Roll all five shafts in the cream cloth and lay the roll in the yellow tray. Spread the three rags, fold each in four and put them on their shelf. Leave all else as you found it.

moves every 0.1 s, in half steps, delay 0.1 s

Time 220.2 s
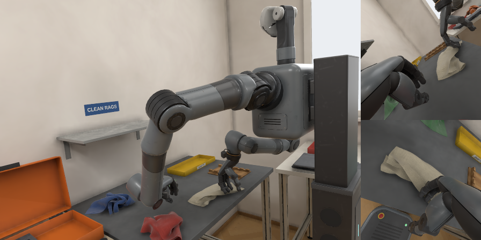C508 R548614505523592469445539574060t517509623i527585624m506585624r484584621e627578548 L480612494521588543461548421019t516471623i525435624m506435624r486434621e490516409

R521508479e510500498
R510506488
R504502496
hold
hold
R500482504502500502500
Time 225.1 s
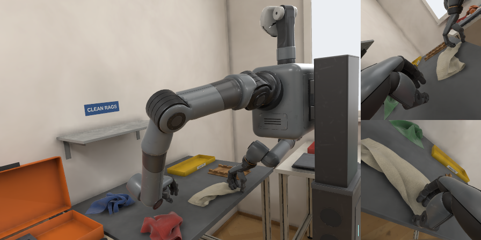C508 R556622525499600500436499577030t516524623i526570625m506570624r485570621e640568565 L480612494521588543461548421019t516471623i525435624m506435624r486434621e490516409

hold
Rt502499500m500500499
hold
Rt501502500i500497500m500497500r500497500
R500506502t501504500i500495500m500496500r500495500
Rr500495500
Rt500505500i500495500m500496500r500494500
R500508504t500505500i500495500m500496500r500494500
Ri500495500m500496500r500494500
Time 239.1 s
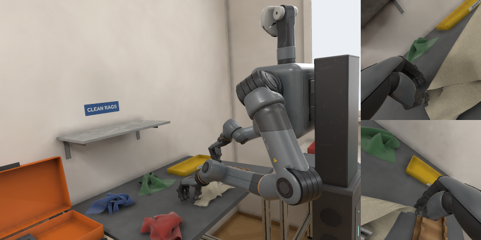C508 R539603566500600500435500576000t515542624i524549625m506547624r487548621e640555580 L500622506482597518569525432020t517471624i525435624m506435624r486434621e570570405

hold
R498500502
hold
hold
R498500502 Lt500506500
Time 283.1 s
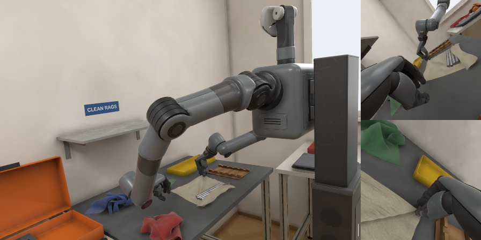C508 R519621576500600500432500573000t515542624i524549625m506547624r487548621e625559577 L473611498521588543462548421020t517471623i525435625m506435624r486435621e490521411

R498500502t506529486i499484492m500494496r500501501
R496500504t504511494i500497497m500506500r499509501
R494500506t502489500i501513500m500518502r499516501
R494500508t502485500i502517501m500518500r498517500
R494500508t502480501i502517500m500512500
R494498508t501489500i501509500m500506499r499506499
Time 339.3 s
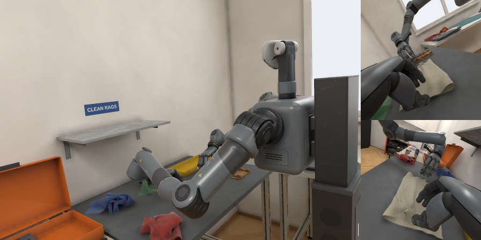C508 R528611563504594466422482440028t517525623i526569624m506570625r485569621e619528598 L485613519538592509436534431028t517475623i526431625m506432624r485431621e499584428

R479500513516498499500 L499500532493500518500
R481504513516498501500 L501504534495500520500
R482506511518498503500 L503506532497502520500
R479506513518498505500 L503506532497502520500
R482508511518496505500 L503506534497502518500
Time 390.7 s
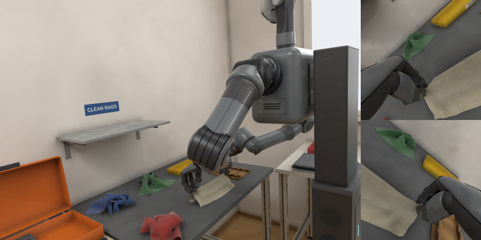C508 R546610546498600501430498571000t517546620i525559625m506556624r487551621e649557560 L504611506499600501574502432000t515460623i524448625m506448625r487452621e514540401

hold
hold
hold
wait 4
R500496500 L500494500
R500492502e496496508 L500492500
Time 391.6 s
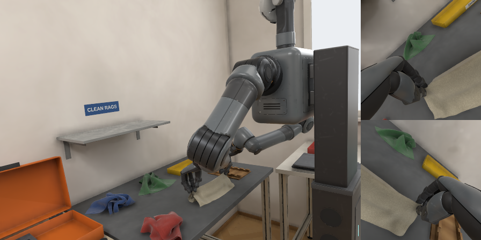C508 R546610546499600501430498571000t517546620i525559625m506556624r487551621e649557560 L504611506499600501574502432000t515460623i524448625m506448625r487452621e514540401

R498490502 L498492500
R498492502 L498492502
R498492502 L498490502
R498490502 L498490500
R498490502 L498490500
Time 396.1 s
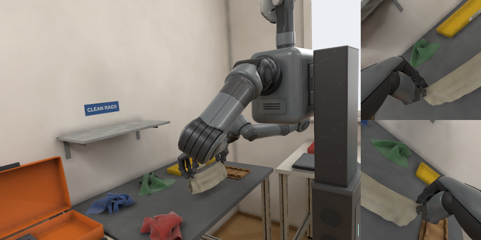C508 R543592549498600501430498571000t517546620i525558625m506556624r487551621e645555564 L502593508499600501574502432000t515460623i524447626m506448625r487452621e508534402

R493458528502500502500e491492516 L493458524502500502500
R492464536504500502500 L493466534
R492472542504498502500 L492472540502500502500
R492476546 L492476542502498504500
R492480548502500504500 L494482544504498504500e486516541
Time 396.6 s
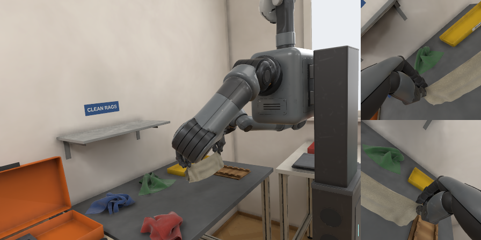C508 R540583559497600504429495570000t517546620i525558625m506556624r487551621e644553569 L499584518496600503574504433000t515460623i524447626m506448625r487452621e504538410

R494484548504500504500 L494484544
R494486548504498504500 L496486544504500504500
R494486548504498504500 L496486544504498504500
R494486548504498504500 L494486544504498504500
R494488550504498504500 L494488544504498504500
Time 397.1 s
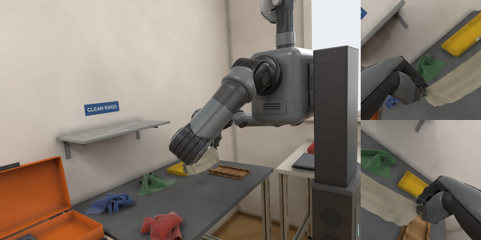C508 R538580571494600506429491569000t517546620i525558625m506556624r487551621e646548573 L498581530493600505575509434000t515460623i524447626m506448625r487452621e502543422

R494486550504500504500e507480518 L494488544504498504500
R494486550504500504500 L494486544504498502500
R494486548504498504500 L494486544506500502500
R494486548504498504500 L494488544506500504500
R494486548504500504500 L494488544504498504500
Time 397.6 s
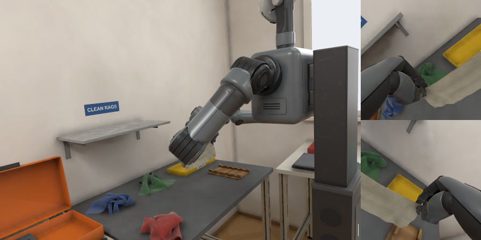C508 R535577584490599509428487568000t517546620i525558625m506556624r487551621e647544577 L496578542490599509575513435000t515460623i524447626m506448625r487452621e501546434

R494486550504500504500 L494486544504498504500
R494486550504498504500 L494486544504498504500
R494486550504498506500 L494488544504498504500e494496544
R494488550504498506500 L494488544504498504500
R494488550506500504500 L492488544504498504500
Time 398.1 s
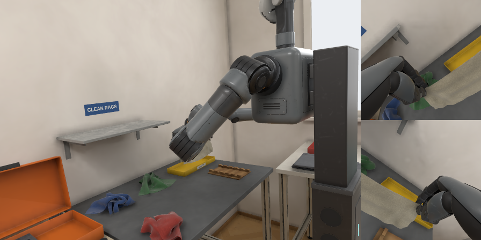C508 R533574598486598512427482566000t517546620i525558625m506556624r487551621e648541579 L494575555487598511576518437000t515460623i524447625m506448625r487452621e500546447

R492488550506500504500 L492490544506500504500
R492490550504498504500e497484512 L492490544506500504500
R492492548504498504500e497484512 L492492544504498504500
R492492548504500506500e496488510 L490492546504498506500
R492492550506500506500 L490494544506498506500
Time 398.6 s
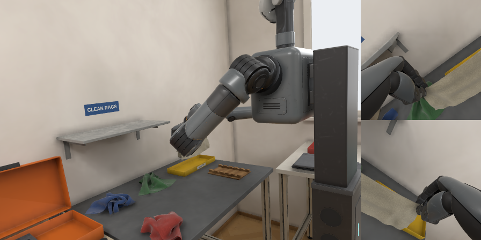C508 R530572611483597515427477565000t517546620i525558625m506556624r487551621e646537582 L492573568483597514576522439000t515460623i524447625m506448625r487452621e501545458

R492492550506498506500 L490494544506498504500
R492494550506498504500 L490494544506500504500
R490494550506500504500 L490494544506500506500
R490494548504500506500 L490496544506498506500
R490496548504498506500 L488496544506498506500
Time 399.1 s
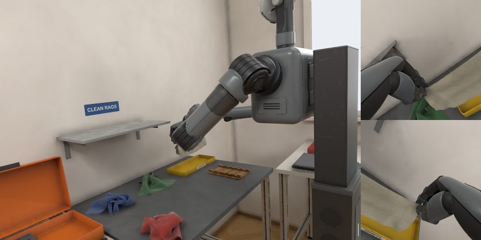C508 R526571624478596519428471563000t517546620i525558625m506556624r487551621e644536584 L489572581478596518575529441000t515460623i524448625m506448625r487452621e503543469

R490496550506498506500 L488498544
R490494550506500506500 L488496544506500506500e504484536
R490496548506500506500 L488496542506498506500
R490494548506498506500 L488496542506498506500
R492494548506498506500 L490496542506498504500
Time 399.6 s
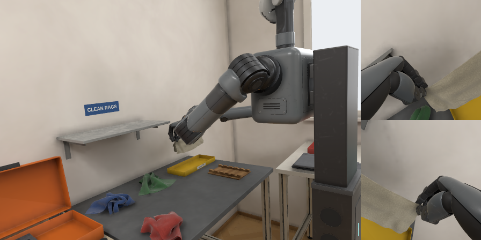C508 R522571639473593523428464560000t517546620i525558625m506556624r487551621e639535585 L485572595472594522574535443000t515460623i524448625m506448625r487452621e506540480

R492494548506500506500 L490496544506500504500
R490496548504500506500 L488496544506500506500
R490496548504500504500 L488496542506498506500
R492494544506500504500 L488496538504498506500
R494494536504500504500 L491498530504500504500
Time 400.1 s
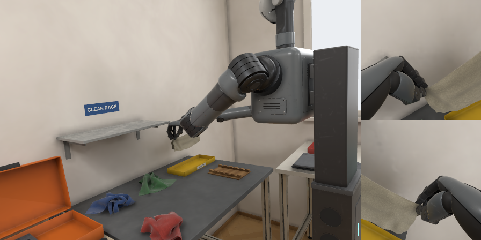C508 R519570651469591526430460558000t517546620i524558625m506556624r487551621e633534587 L482572607469592525574540446000t515460623i524448625m506448625r487452621e512535491

R497496520 L495496514
R502494504502500502500 L498496500
R504496498
R504496498 L498498494
hold
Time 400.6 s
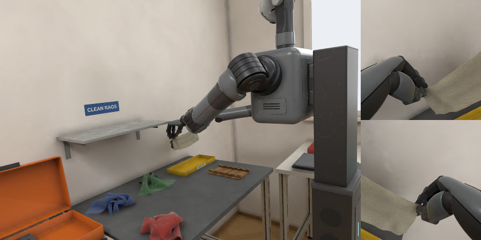C508 R518570654467591527430457558000t517546620i524558625m506556624r487551621e631534587 L482571610468591527573542446000t515460623i524448625m506448625r487452621e513534493

hold
hold
hold
hold
R504502498 L498502494
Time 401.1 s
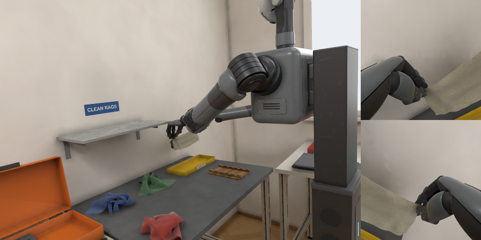C508 R518570654467590527430457558000t517546620i524558625m506556624r487551621e631534587 L482571610468591527573542446000t515460623i524448625m506448625r487452621e513534493

R504514498e504512504 L498516496e496514500
R502532500e504528504 L498532496e496532500
R502544500e500542502 L498546496e498544498
R502548500e500546498 L498550496e500544498
R504544500e500544498 L498546494e500542498
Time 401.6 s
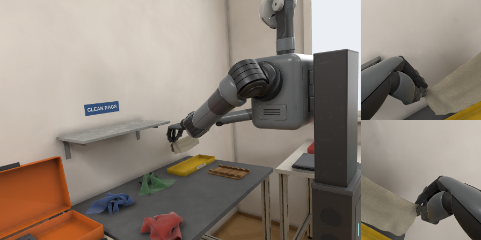C508 R518579654467591527430458558000t517546620i524558625m506556624r487551621e631543587 L482580610468591527573542446000t515460623i524448625m506448625r487452621e513542493

R504536498e500540500 L498538494e500540498
R504532498e502536502 L500534494e498538500
R504534498e502536502 L500534496e498538498
R502528500e502536502 L498530496e496538498
R502518500e504528504 L498518496e494534498
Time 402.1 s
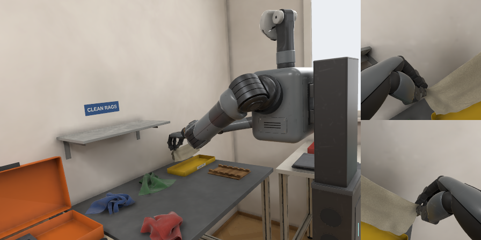C508 R518590654467591527430458558000t517546620i524558625m506556624r487551621e631553587 L482591610468591527573542446000t515460623i524448625m506448625r487452621e513553493

Le494516498
L498496494
hold
hold
hold
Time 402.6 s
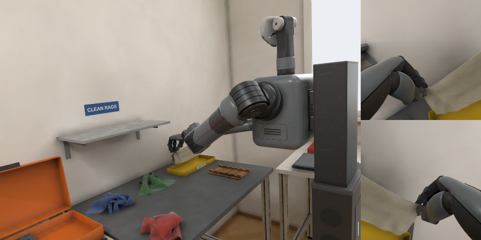C508 R518591654467590527430457558000t517546620i524558625m506556624r487551621e631555587 L482592610467591527573542446000t515460623i524448625m506448625r487452621e513555493

hold
hold
hold
hold
hold
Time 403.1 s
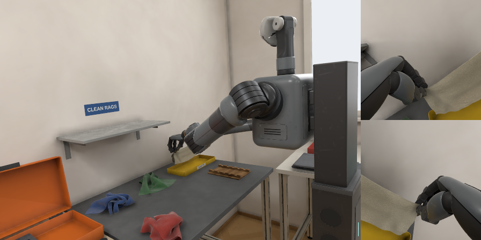C508 R518592654467590527430457558000t517546620i524558625m506556624r487551621e631555587 L482593610468591527573542446000t515460623i524448625m506448625r487452621e513555493

hold
hold
hold
hold
hold
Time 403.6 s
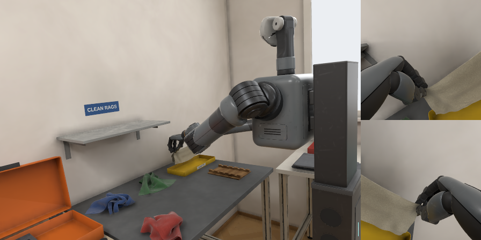C508 R518592654467590527430457558000t517546620i524558625m506556624r487551621e631555587 L482593610468591527573542446000t515460623i524448625m506448625r487452621e513555493

hold
R510500494 L503500488500498500500
R517502487500498498500 L507502480
R521502485 L511502478500498500500
R521498485498500498500 L513500479498498500500
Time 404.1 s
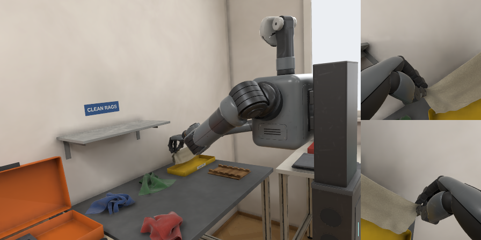C508 R519592653467591526429458557000t517546620i524558625m506556624r487551621e634555587 L483593608468591526573542446000t515460623i524448625m506448625r487452621e512557491

R521500485 L515500479
R519500487 L513502481
R519502485 L513504481498500498500
R521502485498500498500 L513502481
R521502487 L513504481
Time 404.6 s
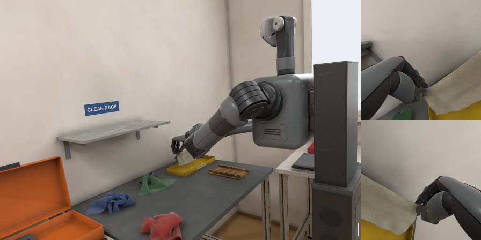C508 R524593648469592525429460558000t517546620i524558625m506556624r487551621e639555586 L488594604469592525574540446000t515460623i524448625m506448625r487452621e512559488

R519504487498500498500 L513506481498500498500
R517508487498500498500 L511510482
R514512491498500496500 L511512484498498498500
R512514493498502496500 L509516486496498496500
R512516495498502496500 L504518490496500496500
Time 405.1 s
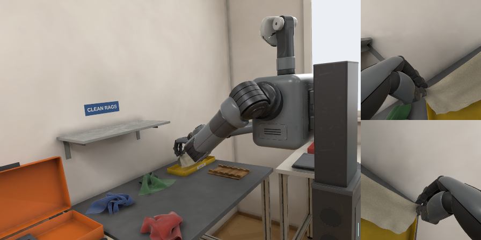C508 R528596646471593523428463558000t517546620i524558625m506556624r487551621e642556585 L491597601470593523575538446000t515460623i524448625m506448625r487452621e512562486

R508518496496500496500 L502518490496500496500
R506518498496500496500 L500520492496500496500
R506518500498500496500 L498522494496500496500
R504520500498500496500 L498522496496500496500
R500518504496500494500 L494520498496500496500e498496504
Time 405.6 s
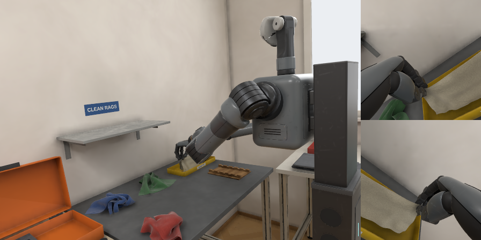C508 R529602645474594521427467559000t517546620i525558625m506556624r487551621e642556585 L492603600474595520576533444000t515460623i524448625m506448625r487452621e514563486

R496516506494500494500 L490518500496500496500
R492514508496502494500 L486514503496500494500
R492510510496502494500 L488512505496500494500
R496508506 L490508504
hold
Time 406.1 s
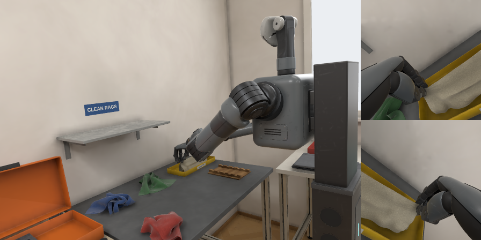C508 R527606647479596517425473561000t517546620i524558625m506556624r487551621e636555587 L490607602479596517578527443000t515460623i524448625m506448625r487452621e514561488

hold
hold
R500498500
hold
hold
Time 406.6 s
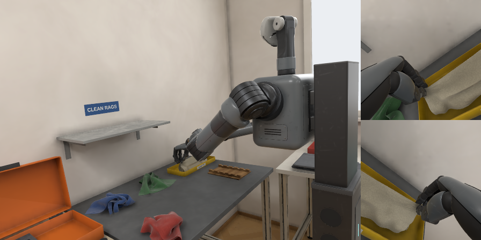C508 R527606647479596517425473561000t517546620i524558625m506556624r487551621e636555587 L490607601479596517578527443000t515460623i524448625m506448625r487452621e514561488

hold
R496500502498500500500 L496502500498500498500
R490502506496500498500 L492506506496500496500
R488506509 L490508508496500496500
R490508508498500496500 L490508508496500496500
